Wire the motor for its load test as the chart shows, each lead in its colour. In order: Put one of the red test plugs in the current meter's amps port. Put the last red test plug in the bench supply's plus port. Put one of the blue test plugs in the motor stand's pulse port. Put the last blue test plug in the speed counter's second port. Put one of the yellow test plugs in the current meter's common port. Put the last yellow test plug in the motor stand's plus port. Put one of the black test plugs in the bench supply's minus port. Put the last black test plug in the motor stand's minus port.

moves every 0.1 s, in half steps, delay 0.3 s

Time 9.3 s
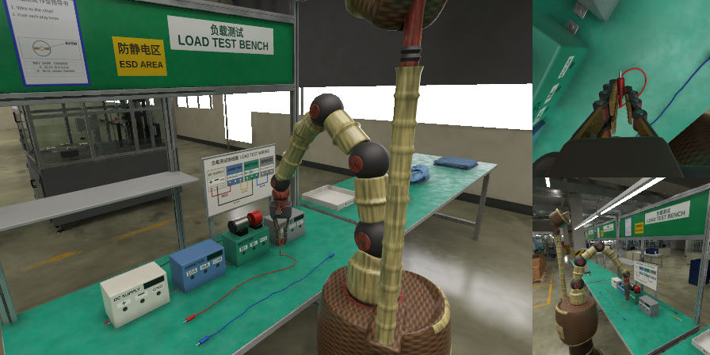C517 R511668560501600501599499488011e550520502

R400496409499466502500
R400496409499466502500
R402498410499466502500
R400498411499468502500
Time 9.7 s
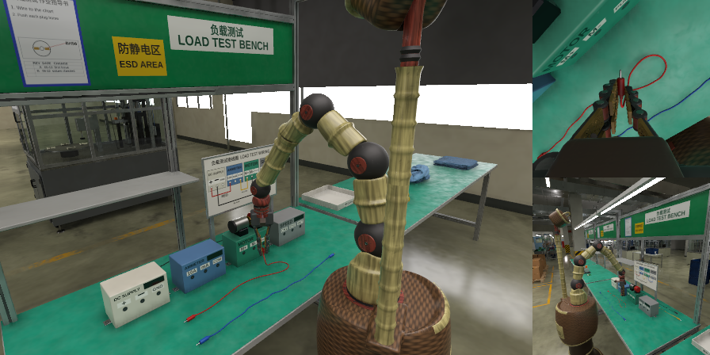C517 R487668539501600501599499516011e539519491

R402498410499468502500
R400498411498468501500
R402504410496468501500
R401510413497466503500
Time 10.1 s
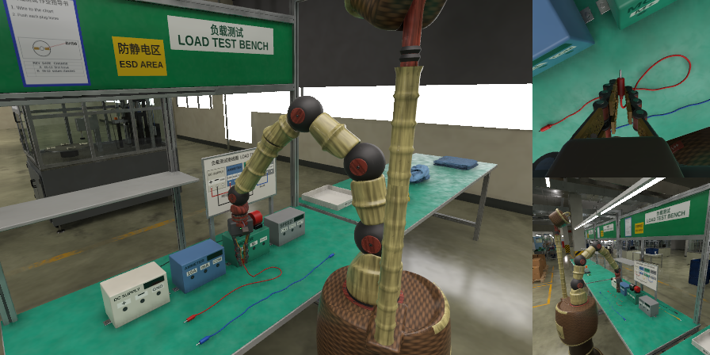C517 R469668523501600501593499536011e531521485

R408516423499468502500
R415520438499470502500
R428522469499478502500
R442522501499488502500
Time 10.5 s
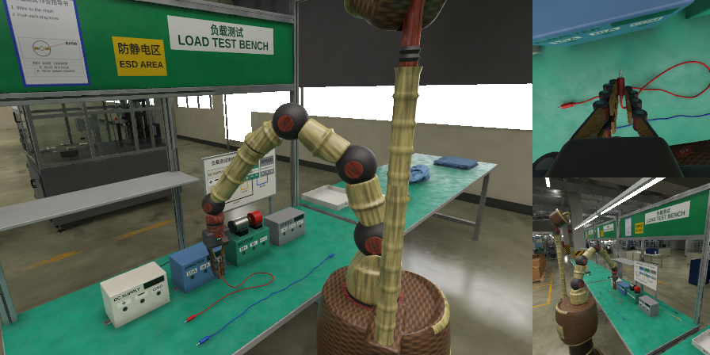C517 R448670504501600501582499557011e520525478

R458516521
R472512525
R488504516
hold
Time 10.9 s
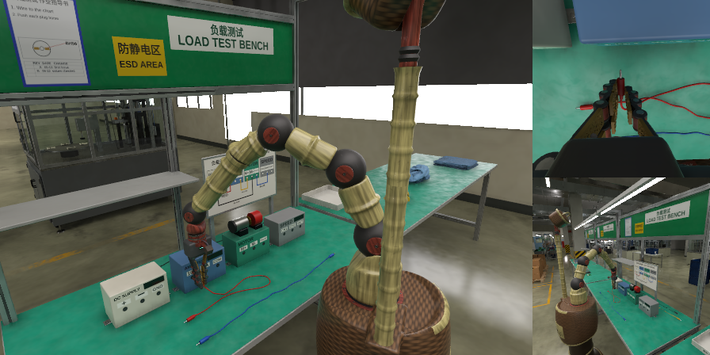C517 R434675499501600500573500568011e509532476

hold
hold
hold
hold
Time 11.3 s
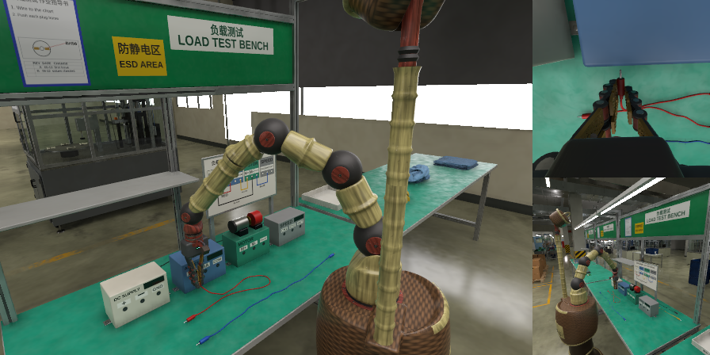C517 R431677502500600500574500568011e506535478

hold
R505494503
hold
hold
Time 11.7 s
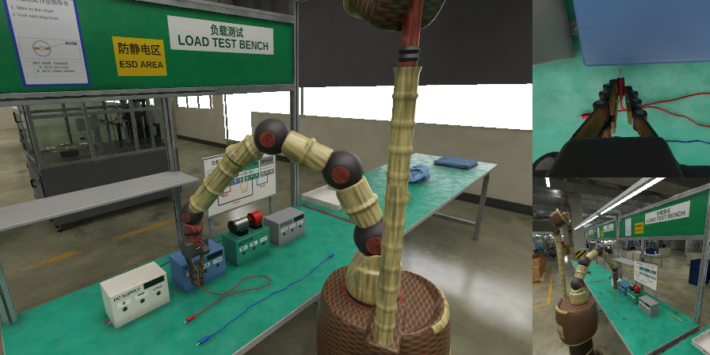C517 R431677502500600500574500568011e506535478

hold
hold
R498500509500498500500
R495502518
R494502521
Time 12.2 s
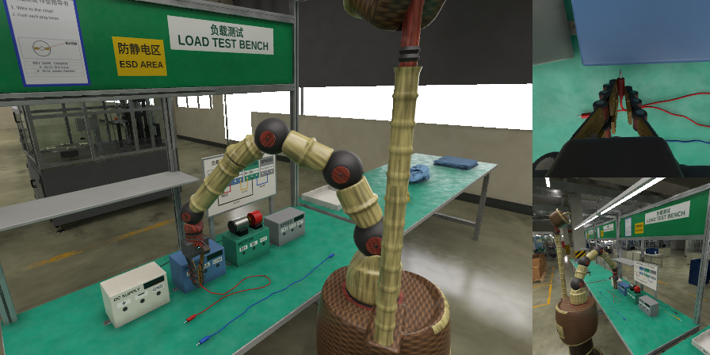C517 R431676502500600500574500568011e506535478

R493498517
R493494511
R493494511
R489492514
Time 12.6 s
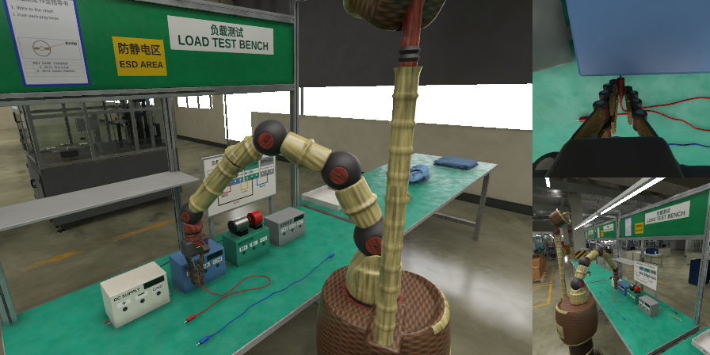C517 R430677506500600500573500568011e505537480

R485492519502500501500
R482488522503500503500
R482488522504500505500
R485490519
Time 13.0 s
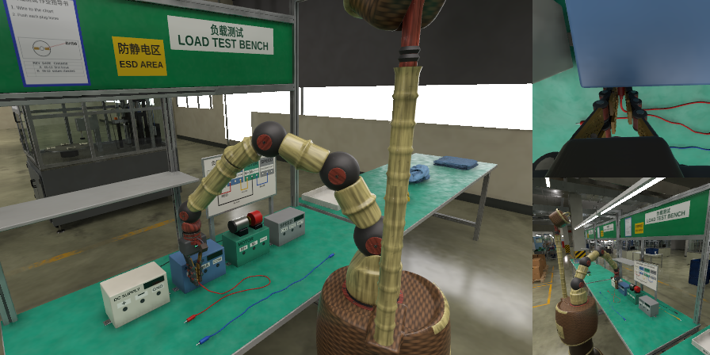C517 R428677507500600500573500568011e504538481

R486494517
R494496508
R503496497501500502500
R505496496
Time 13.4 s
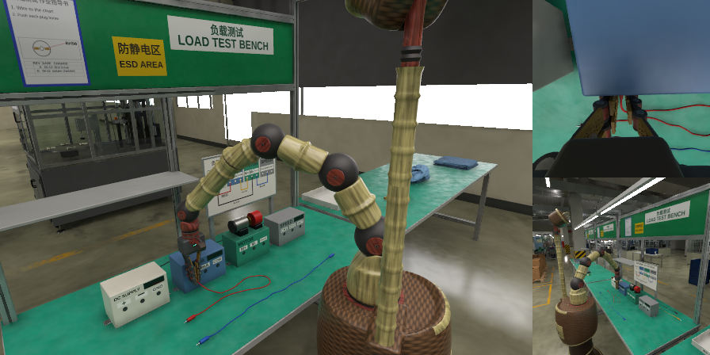C517 R427677508501600500573499569011e502540482

hold
R506496498
hold
R506496498500500500515
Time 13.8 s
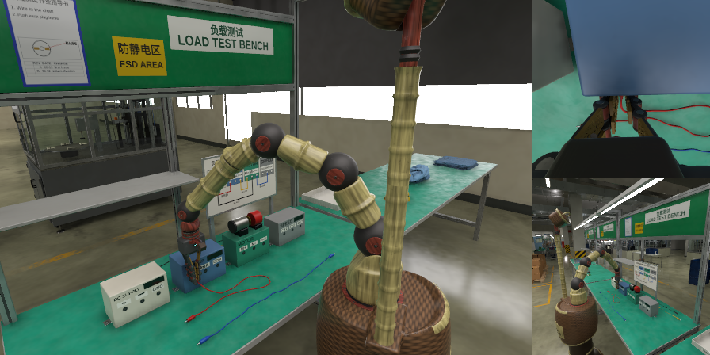C517 R427677509500600500573500569011e503539481

hold
hold
hold
hold
hold
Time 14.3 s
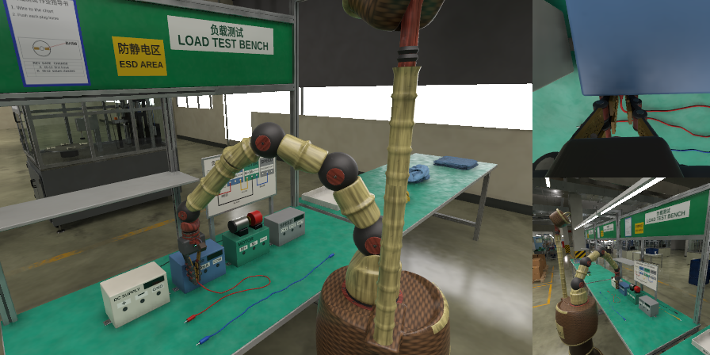C517 R427677509500600500573500569011e504539481

hold
hold
R502494499500500500517
R507474494
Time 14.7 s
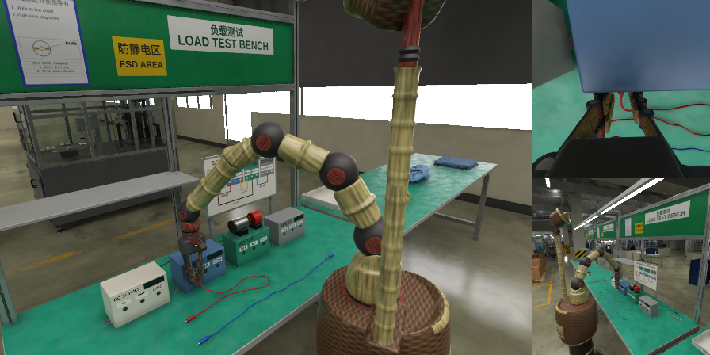C517 R427677508500600500573500569027e504539481

R511452486501496502500
R511450476501472502500
R513464467500448500500
R511478459499436498500
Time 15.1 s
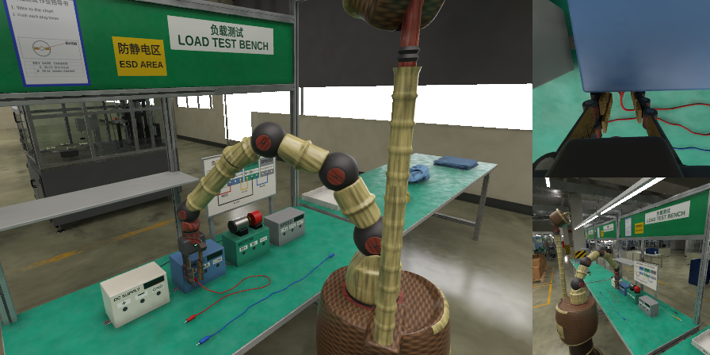C517 R427676508501600500573499569037e504538480

R506486452499434498500
R506492444499434498500
R505494440500436500500
R504498444500436500500
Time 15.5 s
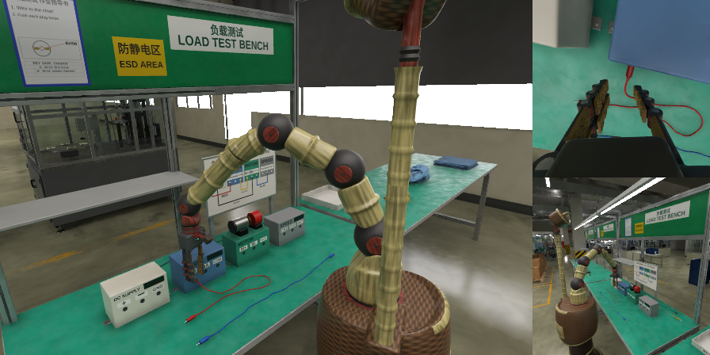C517 R429668500500600500542500591044e509531475

R504506451500434500500
R503516455500432500500
R504522457500432500500
R506530457500432500500
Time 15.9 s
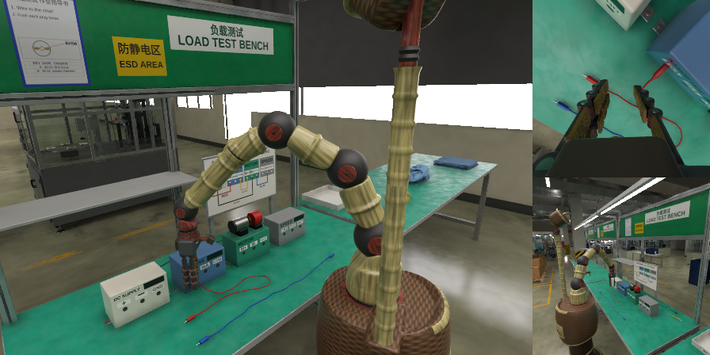C517 R430668487500600500495500600043e509530469

R504536459500434500500
R504534465500444500500
R503528476498456501500
R504514486498474501500
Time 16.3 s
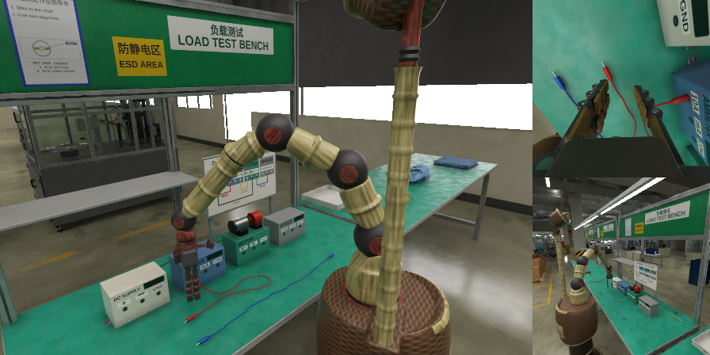C517 R430674478500600501448500585044e507532465

hold
hold
hold
hold
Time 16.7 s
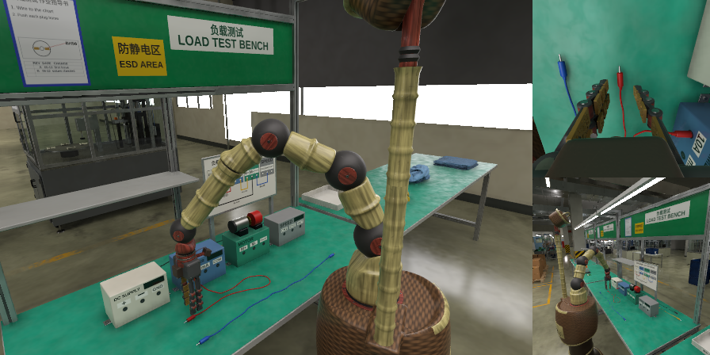C517 R430679473500600500427500568044e505534463

R502498501
R502510501500500500483
R504530501
R504542501
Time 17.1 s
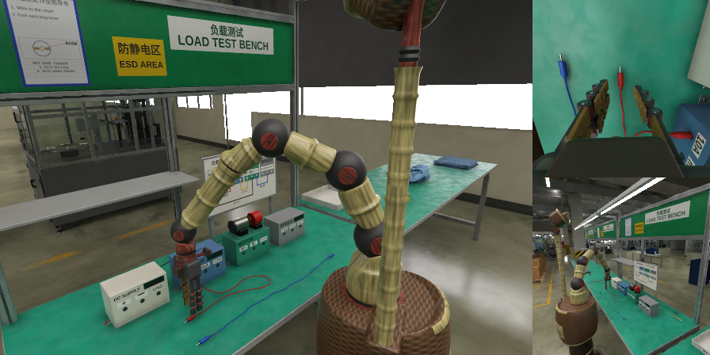C517 R431679473500600500427500568044e505534463

R504540501
R502530501
R504524501
R502516501
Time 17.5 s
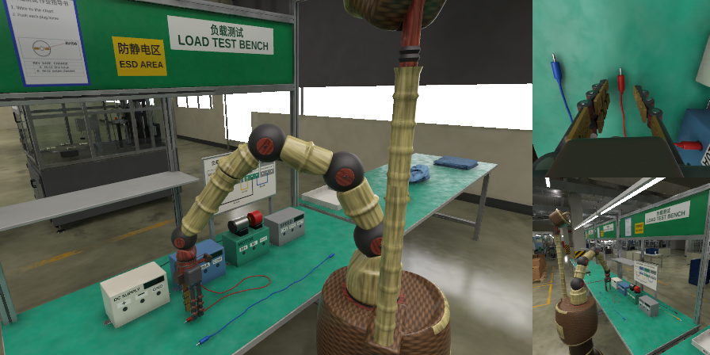C517 R431686473501600500427500568042e502538464

R502506499
R502506499500500500473
hold
hold
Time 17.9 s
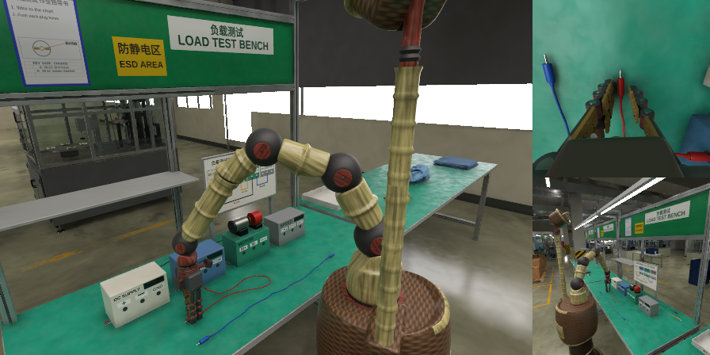C517 R431690473500600500427500568026e500541464

hold
hold
hold
hold
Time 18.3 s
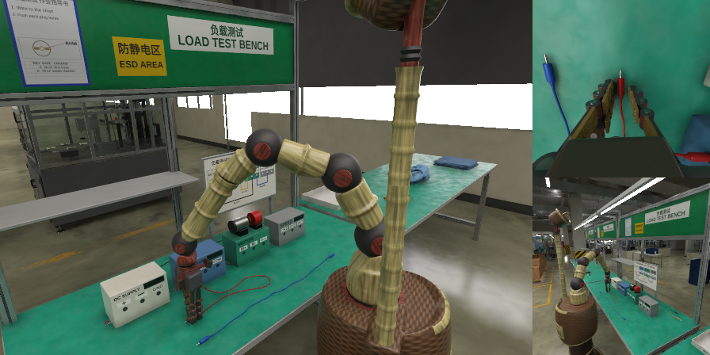C517 R431690473501600500427501568024e500541464

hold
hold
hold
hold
